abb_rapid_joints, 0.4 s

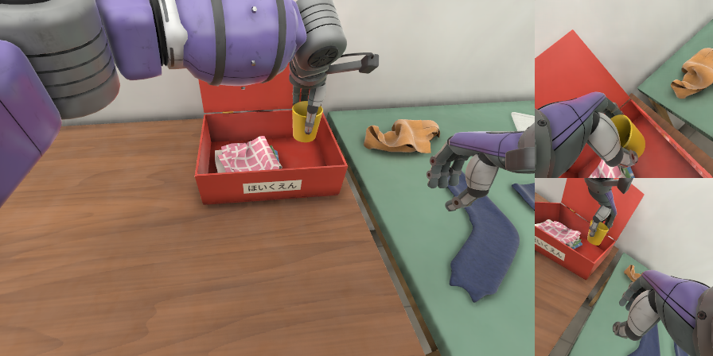R joints 138 71 -103 128 -115 63 -126, 491 -224 133, 0 0 -100, 98 17 0, 30, tips 15 24 124, 21 69 125, 4 69 125, -12 70 121. L joints 132 13 -102 72 67 -67 70, 673 -5 130, 0 0 -100, -100 -5 0, 51, tips 15 -13 124, 20 -78 125, 4 -80 125, -12 -73 121. Torso joints 329. Base. Head 9 46. Camera 193 12 430, 69 11 -72, 15 -99 0
T_ROB_R: MoveAbsJ [137.7,71.5,-103.5,128.2,-115.0,63.3,-126.3], vmax, fine, tool0;
T_ROB_R: g_MoveTo 30.1;
T_ROB_R: Set_thumb [14.9,24.0,124.1];
T_ROB_R: Set_index [20.8,69.1,125.3];
T_ROB_R: Set_middle [3.7,69.1,125.4];
T_ROB_R: Set_ring [-12.4,69.6,121.5];
T_ROB_L: MoveAbsJ [131.9,12.5,-102.5,72.0,66.7,-66.8,70.4], vmax, fine, tool0;
T_ROB_L: g_MoveTo 50.9;
T_ROB_L: Set_thumb [14.8,-12.9,124.4];
T_ROB_L: Set_index [20.3,-77.9,125.3];
T_ROB_L: Set_middle [4.2,-79.6,125.0];
T_ROB_L: Set_ring [-12.4,-72.6,121.2];
Set_torso [329.1];
Set_base [0.0,0.0,0.0];
Set_head [8.7,45.8];

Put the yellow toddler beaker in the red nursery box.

T_ROB_R: g_MoveTo 30.7;
T_ROB_R: Set_thumb [14.8,23.8,124.1];
T_ROB_R: Set_index [21.2,69.9,125.8];
T_ROB_R: Set_middle [3.7,69.2,125.4];
T_ROB_R: Set_ring [-12.4,69.6,121.4];
T_ROB_L: MoveAbsJ [129.7,12.3,-103.1,71.9,64.6,-65.5,71.8], vmax, fine, tool0;
T_ROB_L: g_MoveTo 35.9;
T_ROB_L: Set_thumb [15.3,-28.8,122.4];
T_ROB_L: Set_index [19.6,-67.7,123.6];
T_ROB_L: Set_middle [4.8,-75.5,124.2];
T_ROB_L: Set_ring [-12.3,-71.7,121.0];
